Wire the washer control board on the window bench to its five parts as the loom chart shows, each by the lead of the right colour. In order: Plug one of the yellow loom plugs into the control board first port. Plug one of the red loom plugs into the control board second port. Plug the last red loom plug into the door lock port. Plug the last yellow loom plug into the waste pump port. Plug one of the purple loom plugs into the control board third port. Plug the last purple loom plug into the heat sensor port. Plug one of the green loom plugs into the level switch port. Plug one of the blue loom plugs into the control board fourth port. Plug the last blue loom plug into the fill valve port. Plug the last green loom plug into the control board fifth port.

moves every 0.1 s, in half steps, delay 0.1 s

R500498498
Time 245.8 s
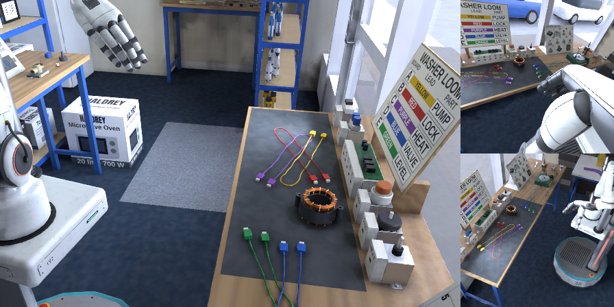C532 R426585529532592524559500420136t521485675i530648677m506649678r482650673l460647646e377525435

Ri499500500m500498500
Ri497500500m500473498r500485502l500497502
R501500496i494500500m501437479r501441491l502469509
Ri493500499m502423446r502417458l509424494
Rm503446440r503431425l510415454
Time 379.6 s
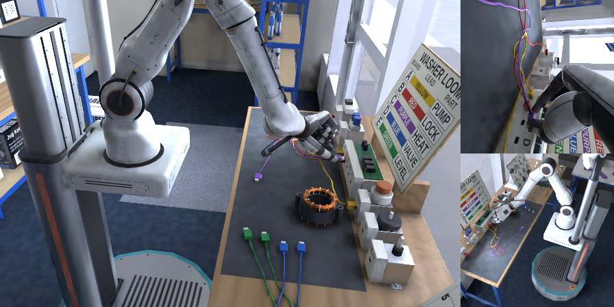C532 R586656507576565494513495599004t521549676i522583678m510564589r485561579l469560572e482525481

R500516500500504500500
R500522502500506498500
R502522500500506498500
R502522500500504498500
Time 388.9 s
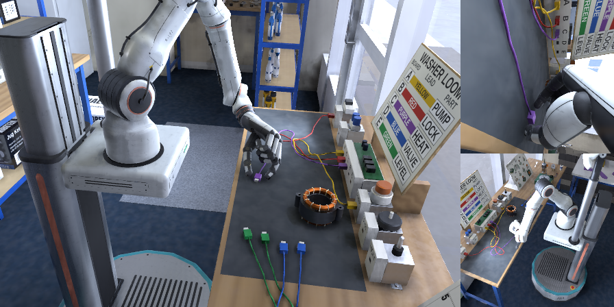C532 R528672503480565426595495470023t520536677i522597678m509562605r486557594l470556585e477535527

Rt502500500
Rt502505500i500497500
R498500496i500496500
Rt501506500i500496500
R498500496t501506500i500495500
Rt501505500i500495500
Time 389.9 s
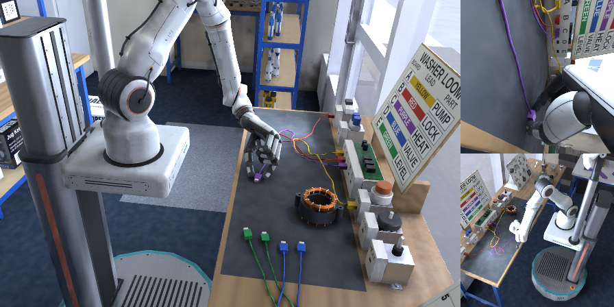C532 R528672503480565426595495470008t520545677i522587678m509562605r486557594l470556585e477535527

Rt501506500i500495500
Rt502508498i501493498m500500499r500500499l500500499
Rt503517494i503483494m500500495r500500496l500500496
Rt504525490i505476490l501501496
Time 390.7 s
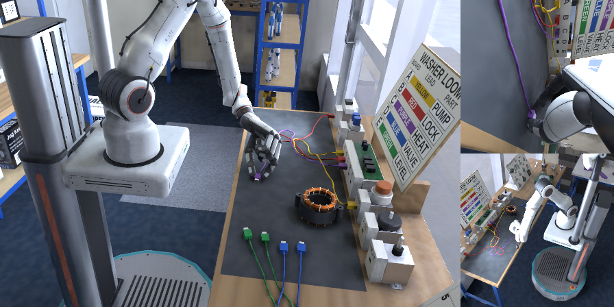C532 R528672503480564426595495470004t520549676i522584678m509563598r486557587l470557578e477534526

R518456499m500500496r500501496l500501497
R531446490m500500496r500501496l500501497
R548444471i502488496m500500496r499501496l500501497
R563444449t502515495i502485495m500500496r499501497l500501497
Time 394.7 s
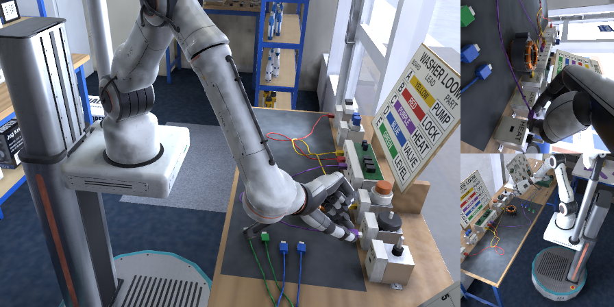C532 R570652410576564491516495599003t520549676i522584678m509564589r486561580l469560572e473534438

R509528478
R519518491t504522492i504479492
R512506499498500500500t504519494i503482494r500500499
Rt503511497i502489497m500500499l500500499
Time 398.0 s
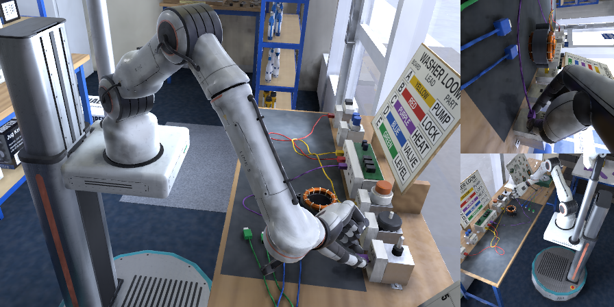C532 R579664407576565495511496599003t521549676i523584678m509564589r486561579l469560572e481546431

R512500499
R514502499
R518502499
R520502499
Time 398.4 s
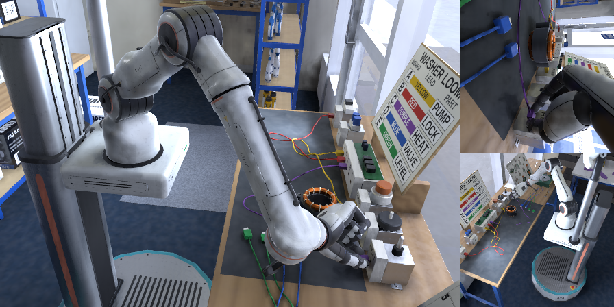C532 R580664406576564495510495599003t522549676i525584678m509564589r486561579l469560572e482547431

R520502499
R500500502500500500500t502526491i502475490
hold
hold
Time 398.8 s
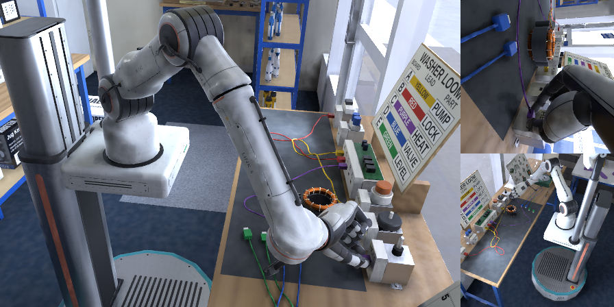C532 R580664407576565495511495599003t522549676i524584678m509564589r486561579l469560572e482547431

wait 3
R498502502498500498500
R494500502
hold
R496500502
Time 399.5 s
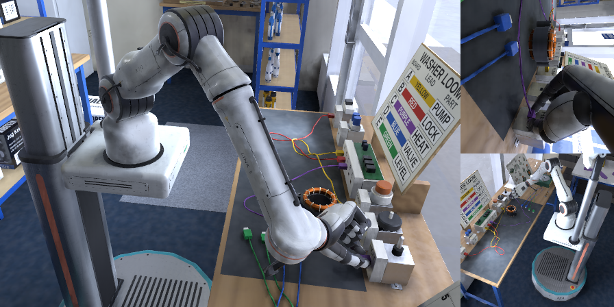C532 R580664407577564494511496599003t521549676i524584678m509564589r486561579l469560572e482547431

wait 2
R496498502t503520493i502481493
R496496502t501507498i500493498
Rt500499500i500501500
Rt500499500
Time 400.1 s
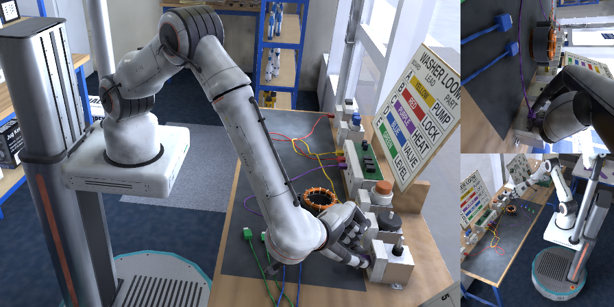C532 R580664407577564494511496599006t521548676i524586678m509564589r486561579l469560572e482547431

Rt500498500i500501500
Rt500498500i500502500
Rt501494500i500505500m500499502r500499502l500499502
Rt501489500i499511500m500500503
Rt500488500i498511500m500498509r500497508l500498505
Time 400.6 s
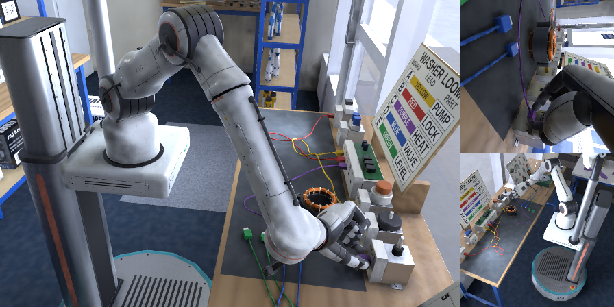C532 R579664407577564494511496599015t521541677i524592678m509563591r486560581l468559574e482546431

Rt500492500m499500508r500498505l501497509
Rm499500509r500496506
Rm500500508r500497505l500501504
R496494502m500499505l501500503
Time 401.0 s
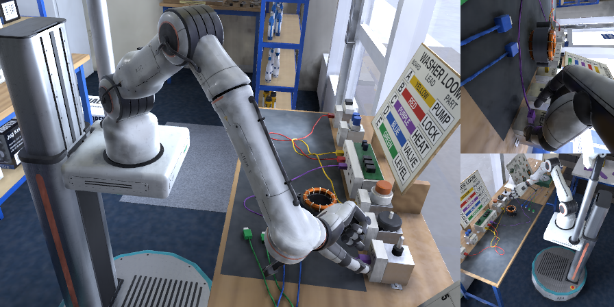C532 R579664407577564494511496599026t521533676i522600678m509562602r486556589l469556582e482546431

R488482503m500500503r500500503
R478468505500498500500i499500500m500500501r500501502
R468456504500492502500m500500501r500501502
R464452506502484502500r500501502
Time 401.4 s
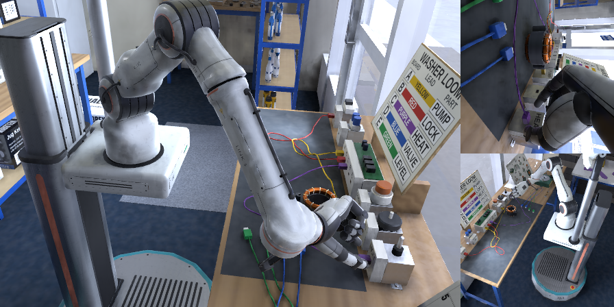C532 R575658407577564496508496600027t521533677i521600678m509562605r486556592l470556584e478542432

R460456506502472502500
R460468504500466502500
R460476504500462502500
R462484506500462504500
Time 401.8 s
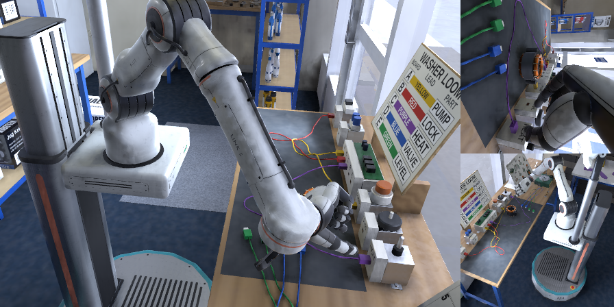C532 R565650409574565517481496598027t521533677i521600678m509562605r486557594l470556584e476542431

R464488506500462504500
R466490506500464504500
R466494506500464504500
R468496506500462504500
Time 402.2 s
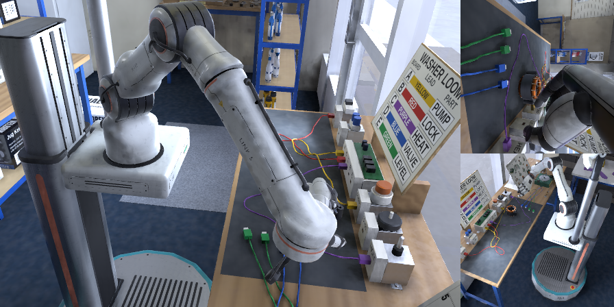C532 R558648411567567533459496591027t521533677i521600678m509562605r486557594l470556584e478546429

R468498506500462504500
R469496508500464502500
R469496508500462502500
R469498508498462504500
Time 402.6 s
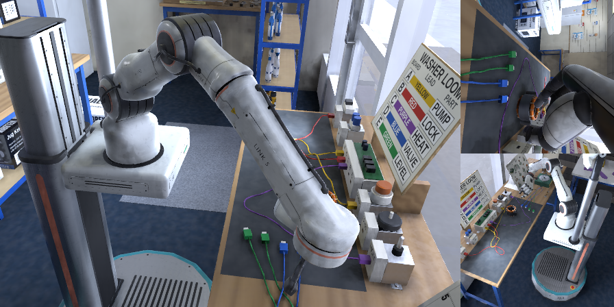C532 R550647413554568550435495576027t521533677i521600678m509562605r486557594l470556584e482551427

R471500508498464504500
R471498508498464502500
R469500508498462502500
R469500508498462502500
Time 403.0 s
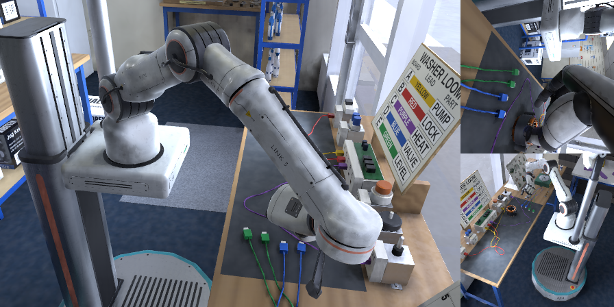C532 R543647415537570561417496555027t521533677i521600678m509562605r486557594l470556584e486554428

R469500510498464502500
R467500512498462504500
R467500512498462502500
R467502512498464502500
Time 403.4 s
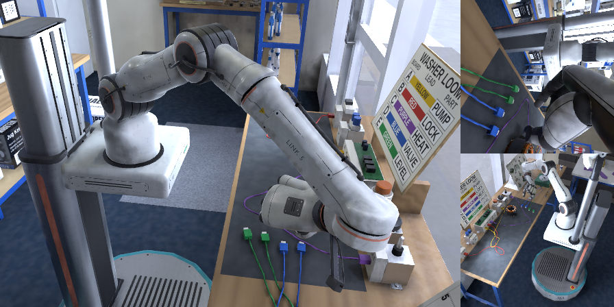C532 R535648417518571568405495530027t521533677i521600678m509562605r486557594l470556584e490554431

R463502514496464502500
R461504516496464502500
R459504518496462502500
R457510518496466502500
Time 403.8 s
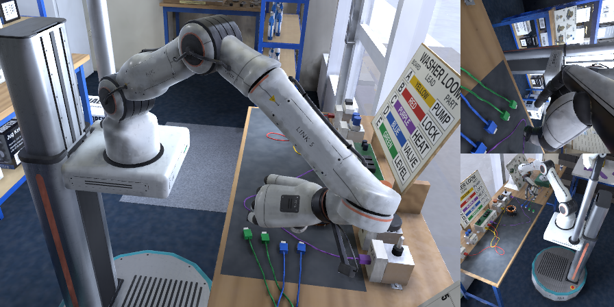C532 R526649420499572569400495503027t521533677i521600678m509562605r486557594l470556584e491550436

R455518517496474500500
R459524518498482500500
R475522517
R487520513
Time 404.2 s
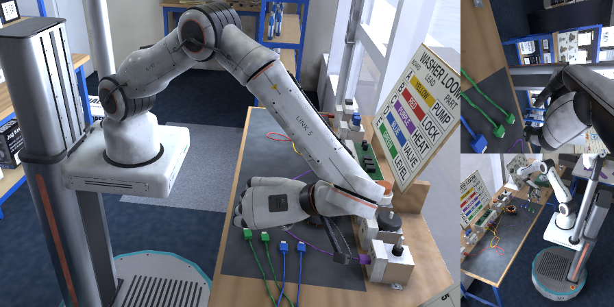C532 R518654423489573568401495489027t521533677i521600678m509562605r486557594l470556584e490547440

R496510506
hold
hold
hold
R494514508498496500500
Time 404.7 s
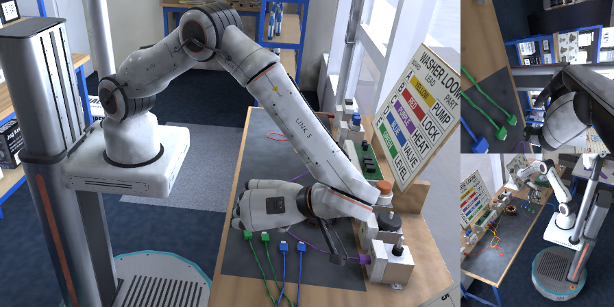C532 R518655424489573567401495489027t521533677i521600678m509562605r486557594l470556584e491547440

R489530515498494500500t500502500i500497500
R487546523500492502500t500504500i500494499r500501499
R485554525498492502500t500502500i500498499r500501500
R489548523498496500500
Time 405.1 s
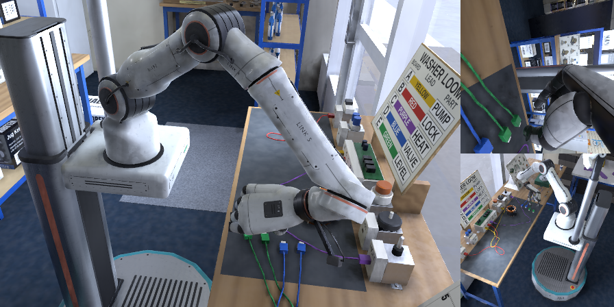C532 R515663427485573567401494485022t521536677i521597678m509562605r486557593l470556584e493549441

R493534518i500501500
R495520510
R498514506
R498510506
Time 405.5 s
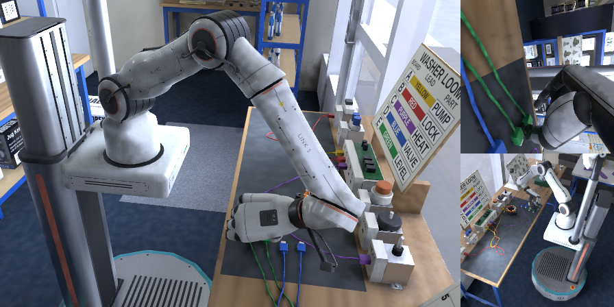C532 R514671430485573566402494484023t521536677i522597678m509562605r486558593l470556584e495551441

R498508504
hold
hold
hold
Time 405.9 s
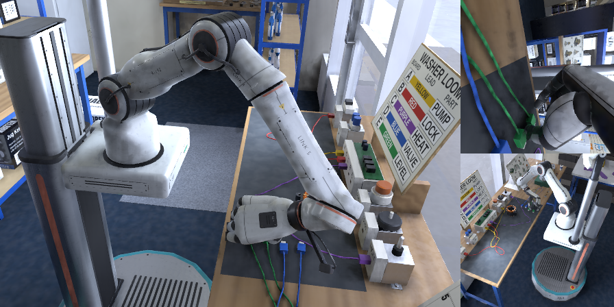C532 R514672431485574566401495484022t520536676i522597678m509562605r486558593l470556584e495551441

R502500504t502504500i500497500
R506500504
R508500504t501504500i499496500
R506500504t501503500i499496500
Rt501502500i500496500
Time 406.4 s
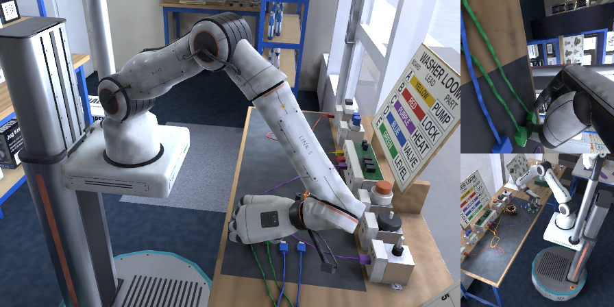C532 R516672431485574566401494484015t520541676i521594678m509562605r486558593l470556584e496552441

Rt501502501i500495500
Rt501502501i500495500
Rt501503500i500495500
Rt501505500i500495500
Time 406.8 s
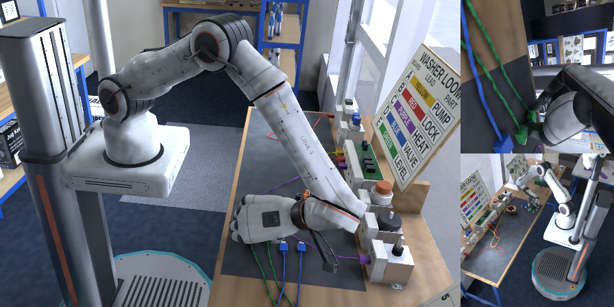C532 R516672431485574566401495484010t520544677i522589678m509562605r486558593l470556584e496552441

Rt501505500i500495500
Rt501505500i500495500
Rt502504499i501496499
R498496502t503514495i503486495m500500497r500500497l500500498
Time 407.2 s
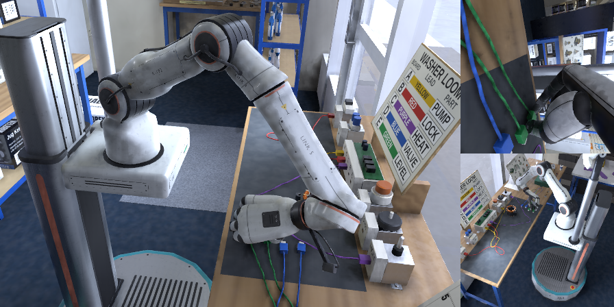C532 R516672431485574566401494484005t520547677i522585679m509562605r486558593l470556584e496552441

R500484496t504524492i504477491m500499495r500500496l501500496
R503468488t503520493i503481493m500500495r500500496l501501496
R507452480500506500500t501512497i501489497m500500495r499500496l501501496
R511442477500516500500t501513496i501488496m500500496r499500496l501501497
